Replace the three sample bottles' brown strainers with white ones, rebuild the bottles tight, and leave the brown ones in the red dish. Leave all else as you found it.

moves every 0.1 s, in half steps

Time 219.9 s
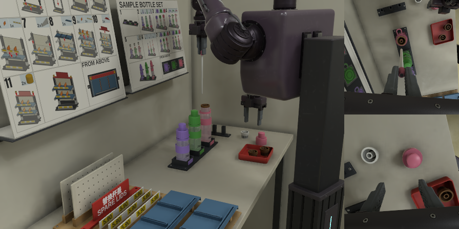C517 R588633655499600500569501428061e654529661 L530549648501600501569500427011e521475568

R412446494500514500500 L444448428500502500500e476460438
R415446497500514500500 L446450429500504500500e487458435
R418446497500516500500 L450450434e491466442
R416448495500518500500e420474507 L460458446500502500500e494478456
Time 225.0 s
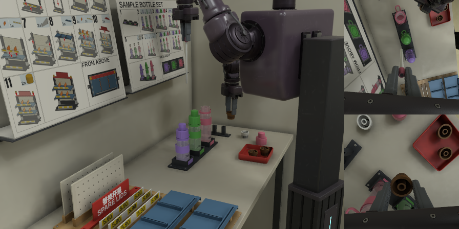C517 R563617642499600500537501407040e626515664 L513534628501600502567500425011e514464548

R559566452
R561566453
R559566452
R555564453
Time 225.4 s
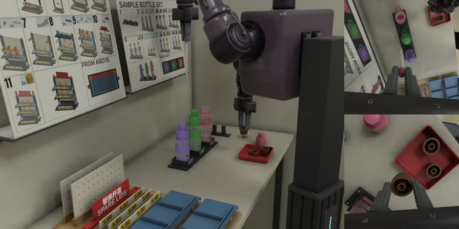C517 R578634631499600500537501407040e630524665 L513534628501600502567500425011e514464548

R547554462e523552499
R536538471
R519518482
R504504493
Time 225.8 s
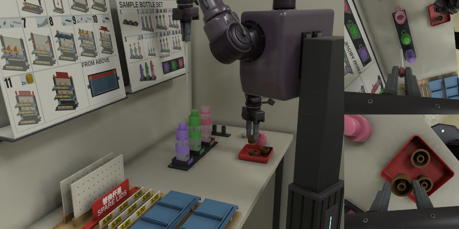C517 R584641626499600500537501407040e634532665 L513534628501600502567500425011e514464548

R500500497
hold
hold
hold
R500516497
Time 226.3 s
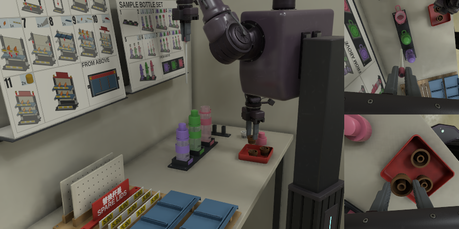C517 R584641626499600500537500407040e634532665 L513534628501600502567500425011e514464548

R500534497
R497542497e496532499
R499540499e504538496
R500530497e504530496
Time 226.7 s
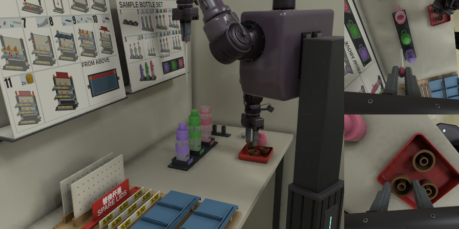C517 R584650626500600500537500407040e633539664 L513534628501600502567500425011e514464548

R500520497
hold
hold
R500498497
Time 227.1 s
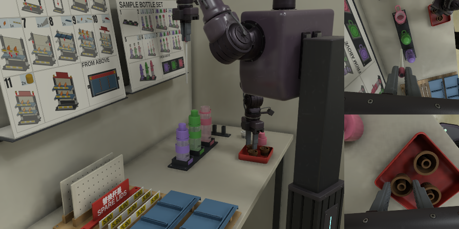C517 R584652626499600500537501407040e633541664 L513534628501600502567500425011e514464548

hold
R500500497500500500512
hold
hold
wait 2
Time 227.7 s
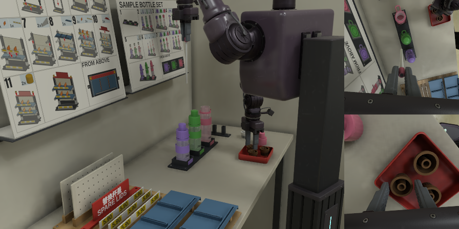C517 R584653626499600500537500407046e633541664 L513534628501600502567500425011e514464548

hold
R500494497
R500478497
R501460501
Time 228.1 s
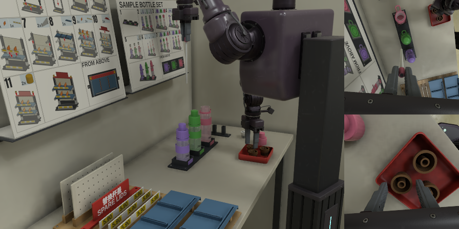C517 R584650626499600500537500407052e634540664 L513534628501600501567500425011e514464548

R502454516
R501456534
R502470562
R504486583
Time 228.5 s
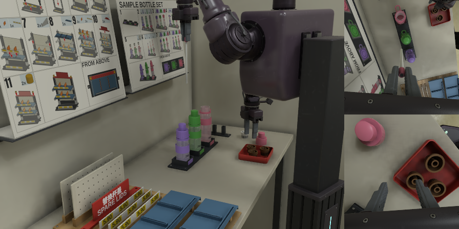C517 R584642634499600500537500407052e640534664 L513534628501600502567500425011e514464548

R506496593
R506498596
R504496595
R503496593e503488500
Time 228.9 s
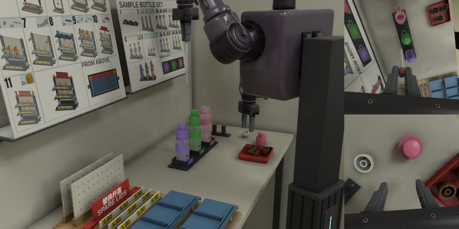C517 R585642656499600500537500407052e647531663 L513534628501600501567500425011e514464548

R504496592e496486502
R504496589
R502498574
R502498554
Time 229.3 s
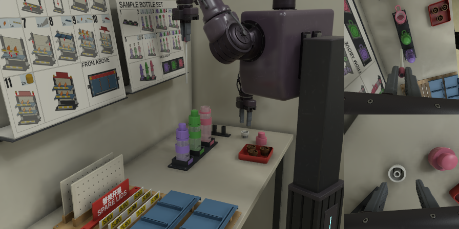C517 R586641677499600500537500407052e646529663 L513534628501600502567500425011e514464548

R501498525
R500496506
hold
hold
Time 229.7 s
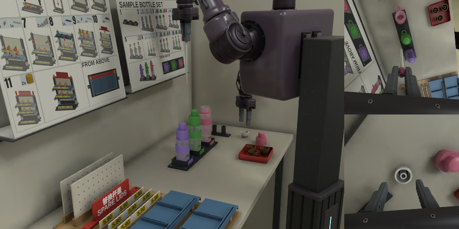C517 R586641679499600500537500407052e646529663 L513534628501600502567500425011e514464548

hold
hold
R501518493
R503534491
R501542493
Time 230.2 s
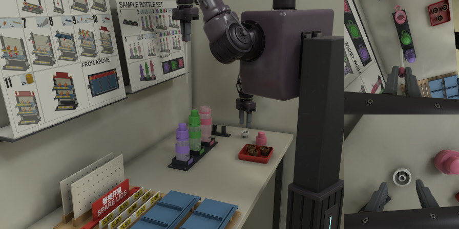C517 R586645678499600500537500407052e645530663 L513534628501600502567500425011e514464548

R500544494
R501538496
R500526497
R500512497
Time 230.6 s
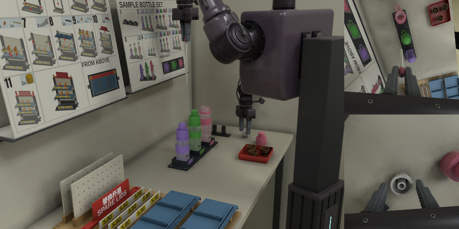C517 R586653678499600500537500407052e641535664 L513534628501600502567500425011e514464548

hold
hold
hold
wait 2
R499496499
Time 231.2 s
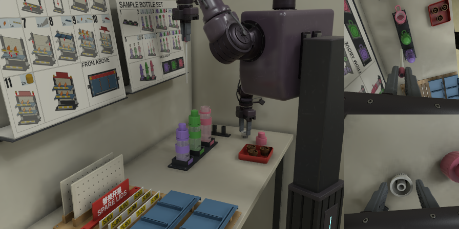C517 R586654678499600500537500407052e641535664 L513534628501600502567500425011e514464548

hold
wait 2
R500498497500500500485
hold
hold
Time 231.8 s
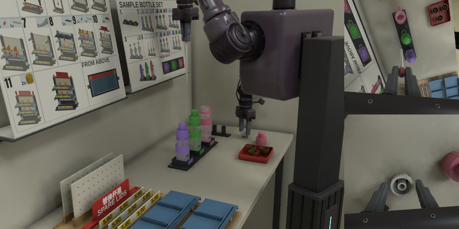C517 R586654678499600500537500407043e641535664 L513534628501600502567500425011e514464548

hold
hold
hold
R498484496500502500495
R497460494
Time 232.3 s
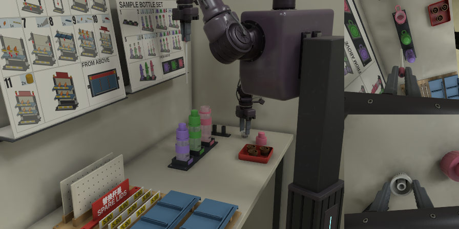C517 R586653678499600500537500407040e642534664 L513534628501600501567500425011e514464548

R486436492
R466420484
R451414476500502500500
R441414472
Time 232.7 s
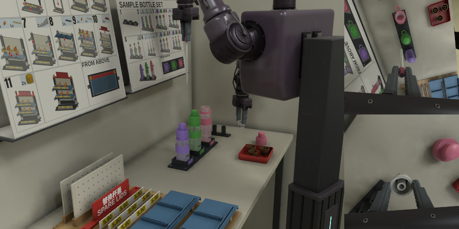C517 R580637675499600500536501407040e643528664 L513534628501600501567500425011e514464548

R437418471500502497500
R434422468500502497500
R433424467500502500500
R431424465500502500500
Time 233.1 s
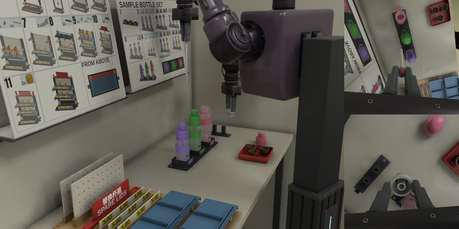C517 R565619669499600500534500406040e634522665 L513534628501600501567500425011e514464548

R430428464500502500500e436456495
R427432461500502500500e425440487
R424440458500502500500e422444481
R417452454500504500500e419464478
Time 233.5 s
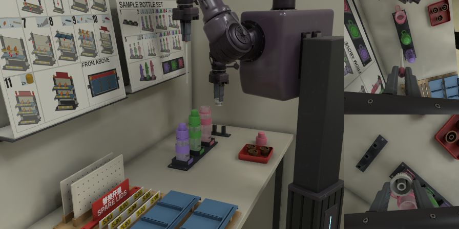C517 R549605661500600500533500405040e619511662 L513534628501600501567500425011e514464548

R422468457e420472474
R435484464e433480475
R458494477e457494484
R484498488
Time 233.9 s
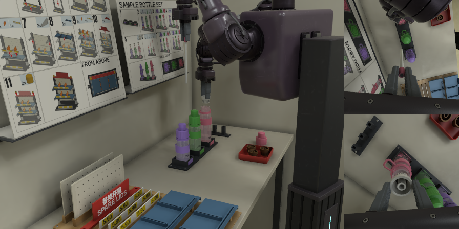C517 R535601654500600500531500405040e605506657 L513534628501600502567500426011e514464548

hold
hold
hold
hold
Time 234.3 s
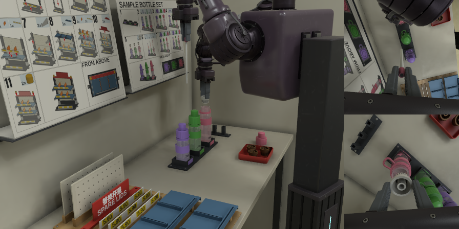C517 R535601653500600500531500405040e605506657 L513534628501600502567500425011e514464548

hold
R501500499
hold
hold
hold
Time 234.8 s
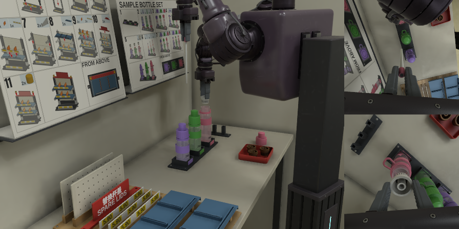C517 R535601653500600500531500405040e605506657 L513534628501600502567500425011e514464548

R501504499
R501510501
R500516500
R500518497
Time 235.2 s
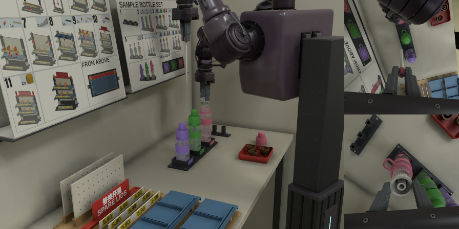C517 R534604654500600500532500405040e605508657 L513534628501600502567500425011e514464548

R500520497
R501520499
R503520497
R503518497
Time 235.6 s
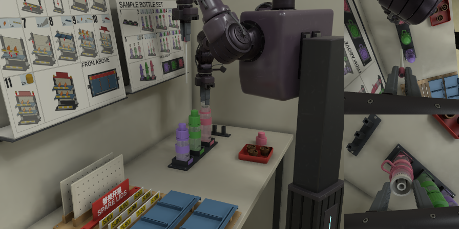C517 R535608654500600500532500405040e604510658 L513534628501600502567500425011e514464548

R500516497
R500514497
hold
hold
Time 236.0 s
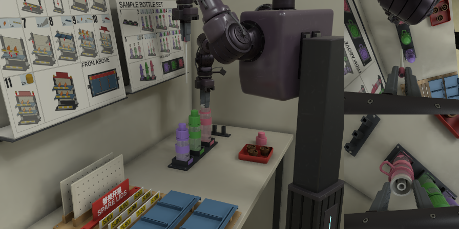C517 R534611654500600500532500405040e603512658 L513534628501600502567500425011e514464548

R501498499
hold
R501498499500500500522
hold
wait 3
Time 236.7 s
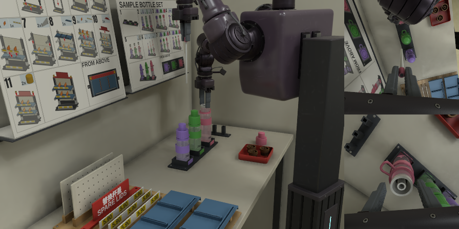C517 R534611654500600500532500405062e603512658 L513534628501600502567500425011e514464548

hold
R503496497
R503478497
R506462497
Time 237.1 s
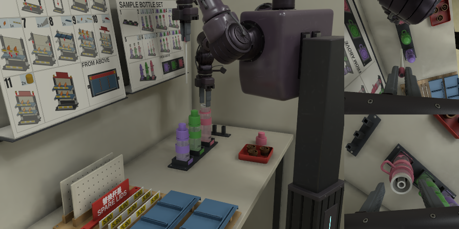C517 R535608654500600500532500405062e604511658 L513534628501600502567500425011e514464548

R524468498500494500500
R547486497500486500500
R569514499500480500500
R582538500500478500500 L504502501
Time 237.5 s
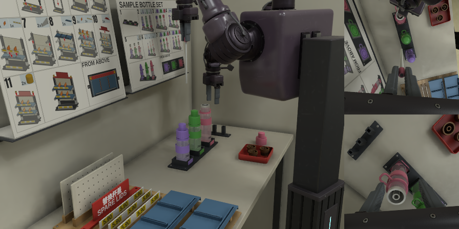C517 R544607654499600500540500408062e613509660 L513534628502600502567500425011e514464548

R586550502500476500500 L515514514
R586552502500476500500e560514512 L526530528
R585552500500476500500 L537546540
R585552500500476500500 L545556548
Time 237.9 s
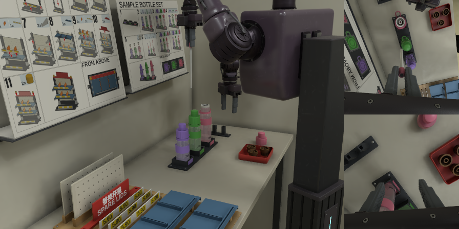C517 R565620655499600500558501419062e627512663 L519542636501600501567500425011e514467554

R585552500500478500500e569542505 L550558552
R585552498500478500500e581564502 L550558552500500500500
R586552499500478500500e585566495 L550556552
R588552500501478499500e577548488 L547554550
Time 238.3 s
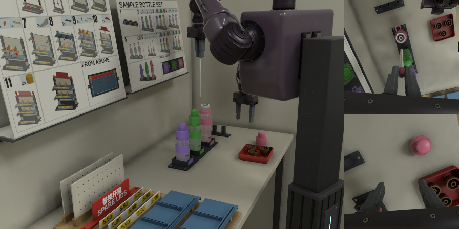C517 R584632656499600500571500430062e645523663 L530555648501600500567499425011e519475568

R583552499501478499500e574542482 L538546539
R579548498500478500500 L525534526
R565540498500482500500 L512516511
R549528497500488500500
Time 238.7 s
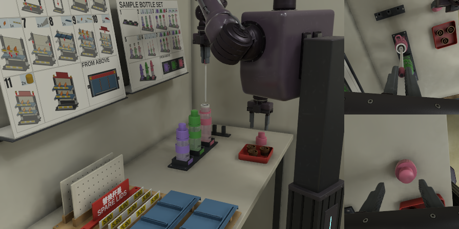C517 R600642656499600500581500441062e660530659 L535561654501600501567500426011e524481575

R525514496501494499500
hold
R499500499500500500500
R500498500
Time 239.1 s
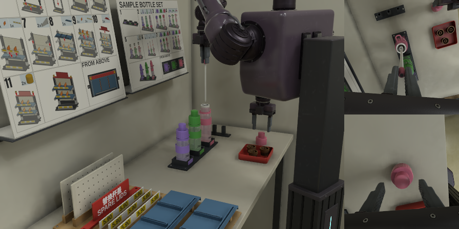C517 R602643656500600500582500442062e663530658 L535561654502600501567500426011e524482575

hold
hold
hold
L498498493
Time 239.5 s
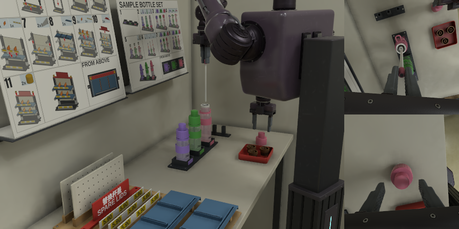C517 R602643656499600500582500442062e663530657 L535561654501600501567500425011e524482575

R498498496
hold
L498498496
R500498497
hold
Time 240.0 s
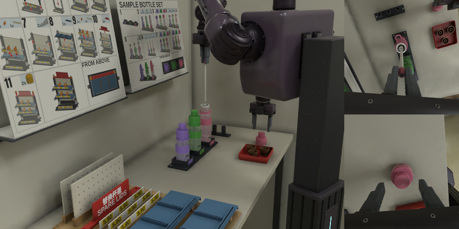C517 R602643656499600500582500442062e663530658 L535561654501600501567500425011e524481575

R500510497 L500500494
R500530497 L498504496
R498548496 L499510499
R497556497 L499512499
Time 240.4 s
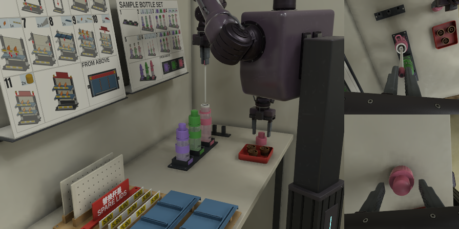C517 R602651656500600500582500442062e660533659 L535563654501600501567500425011e523482575

R499552499 L500514497
R500538497 L500516494
R501522496 L501520493
R501508496 L500524494
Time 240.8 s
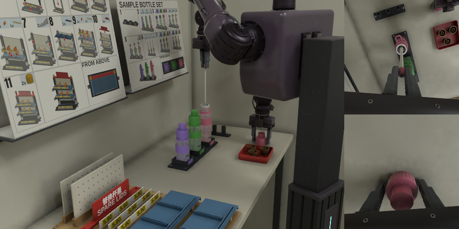C517 R602659656500600500582500442062e656537660 L535567654501600501567500425011e522484576

L500532494
L498546496
L498556496
L498564496e492528517
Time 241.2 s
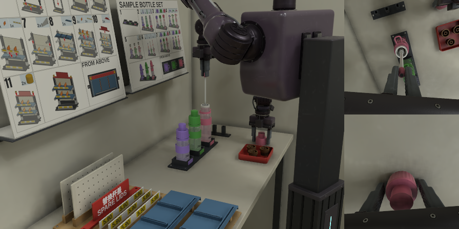C517 R602659656499600500582500442062e656537660 L535578654502600501567500425011e519488578

L500566494
L500566494
L498568496
L500568497
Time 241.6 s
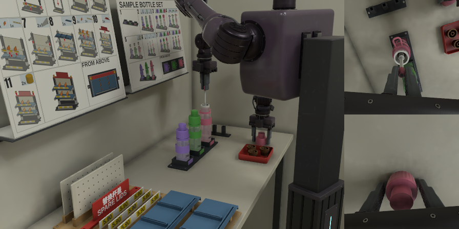C517 R602659656499600500582500442062e656537660 L535593654501600501567500426011e517495581

L501566496e492552520
L500564494e491554519
L498554496e493550516
L498538496e498540511
